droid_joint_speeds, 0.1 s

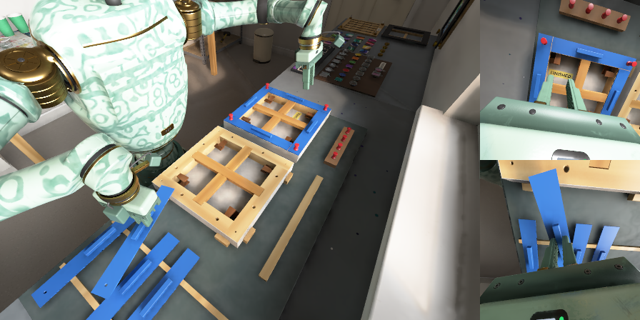R joints 76 66 -65 126 125 -121 -9, 412 -293 88, 0 0 -100, 95 30 0, 11. L joints 96 67 -74 105 120 -112 73, 523 367 163, 22 0 -98, -1 -100 0, 26. Torso joints 255. Base. Camera 720 -350 562, -36 54 -76, 82 57 1

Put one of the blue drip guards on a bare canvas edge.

[0.24, -0.93, -0.28, -0.14, 0.07, -0.31, -0.08, 1.00, 0.00, -0.01, 0.00, -0.01, 0.00, 0.00, -0.01, 0.76, 0.000, 0.000, 0.000, 0.00]
